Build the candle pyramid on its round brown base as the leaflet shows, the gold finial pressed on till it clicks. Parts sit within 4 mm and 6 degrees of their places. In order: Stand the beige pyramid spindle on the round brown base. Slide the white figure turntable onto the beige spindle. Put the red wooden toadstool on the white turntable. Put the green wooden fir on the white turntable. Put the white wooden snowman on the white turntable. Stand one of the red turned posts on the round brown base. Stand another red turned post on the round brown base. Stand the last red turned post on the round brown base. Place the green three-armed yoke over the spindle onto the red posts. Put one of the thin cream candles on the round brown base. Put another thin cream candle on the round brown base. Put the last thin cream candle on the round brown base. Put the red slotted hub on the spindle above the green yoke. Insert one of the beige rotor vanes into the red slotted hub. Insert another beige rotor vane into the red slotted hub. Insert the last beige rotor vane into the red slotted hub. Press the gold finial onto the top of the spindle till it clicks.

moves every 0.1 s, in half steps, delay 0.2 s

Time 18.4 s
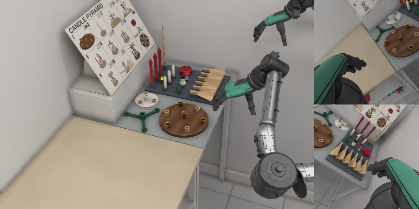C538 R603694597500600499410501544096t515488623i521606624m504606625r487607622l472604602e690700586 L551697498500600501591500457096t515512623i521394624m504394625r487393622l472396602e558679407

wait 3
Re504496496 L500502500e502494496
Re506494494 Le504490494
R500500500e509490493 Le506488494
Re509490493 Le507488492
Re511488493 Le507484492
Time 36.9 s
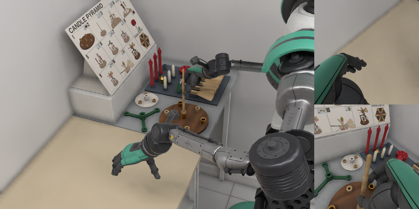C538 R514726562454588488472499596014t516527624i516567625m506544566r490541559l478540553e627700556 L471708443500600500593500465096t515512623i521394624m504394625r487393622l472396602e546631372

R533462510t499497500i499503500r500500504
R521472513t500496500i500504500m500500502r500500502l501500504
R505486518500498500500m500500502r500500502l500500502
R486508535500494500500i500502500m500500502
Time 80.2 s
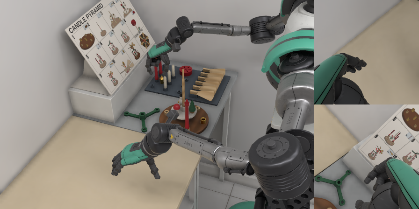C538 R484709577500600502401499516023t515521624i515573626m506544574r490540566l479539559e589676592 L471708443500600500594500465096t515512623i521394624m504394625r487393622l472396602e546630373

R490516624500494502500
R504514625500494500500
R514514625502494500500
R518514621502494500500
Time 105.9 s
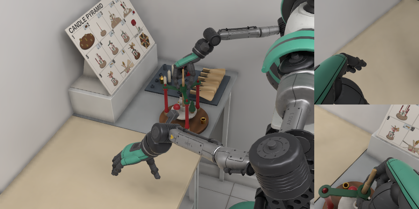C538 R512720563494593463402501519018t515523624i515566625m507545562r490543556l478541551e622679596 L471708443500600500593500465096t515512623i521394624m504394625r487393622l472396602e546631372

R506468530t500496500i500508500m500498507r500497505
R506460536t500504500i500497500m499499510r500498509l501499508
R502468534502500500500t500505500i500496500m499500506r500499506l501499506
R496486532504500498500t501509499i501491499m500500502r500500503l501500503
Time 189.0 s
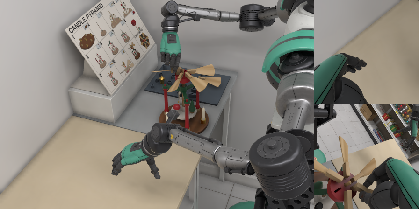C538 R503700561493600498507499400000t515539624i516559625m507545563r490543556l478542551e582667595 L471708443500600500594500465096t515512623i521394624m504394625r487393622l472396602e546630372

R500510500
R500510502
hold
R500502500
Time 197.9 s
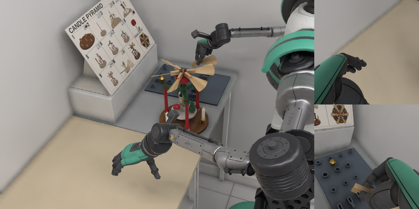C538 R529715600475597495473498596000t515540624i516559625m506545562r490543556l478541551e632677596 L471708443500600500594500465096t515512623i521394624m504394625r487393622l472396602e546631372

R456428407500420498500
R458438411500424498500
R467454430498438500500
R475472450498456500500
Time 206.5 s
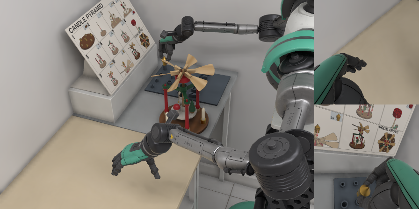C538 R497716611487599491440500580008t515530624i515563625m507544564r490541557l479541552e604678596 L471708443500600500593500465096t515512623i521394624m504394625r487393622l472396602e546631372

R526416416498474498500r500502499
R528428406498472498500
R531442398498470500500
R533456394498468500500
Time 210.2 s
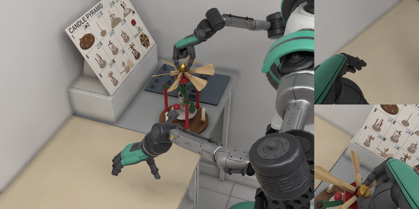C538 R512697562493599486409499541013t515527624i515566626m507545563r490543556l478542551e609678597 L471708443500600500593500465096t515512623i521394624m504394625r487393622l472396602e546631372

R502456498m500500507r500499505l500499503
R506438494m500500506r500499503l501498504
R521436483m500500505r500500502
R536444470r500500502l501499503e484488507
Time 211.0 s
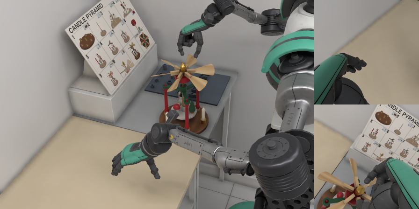C538 R520679555492599486409499541021t515522624i515572626m506544573r490541563l479539558e604675598 L471708443500600500593500465096t515512623i521394624m504394625r487393622l472396602e546631372

R511496491
Rr500499501
hold
hold
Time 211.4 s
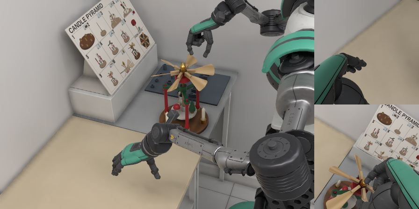C538 R525676551493599486409499541022t515522624i515572626m506543574r490541566l479539560e603675598 L471708443500600500593500465096t515512623i521394624m504394625r487393622l472396602e546631372

hold
hold
hold
hold
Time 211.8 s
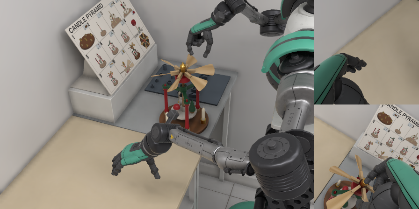C538 R525676551493599486409500541022t515522624i515572626m506543574r490540566l479539560e603675598 L471708443500600500594500465096t515512623i521394624m504394625r487393622l472396602e546631372

hold
hold
hold
hold
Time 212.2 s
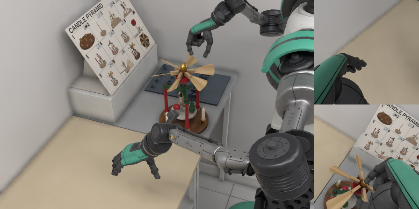C538 R525676551493599486409500541022t515522624i515572626m506543574r490540566l479539560e603675598 L471708443500600500594500465096t515512623i521394624m504394625r487393622l472396602e546631372

done
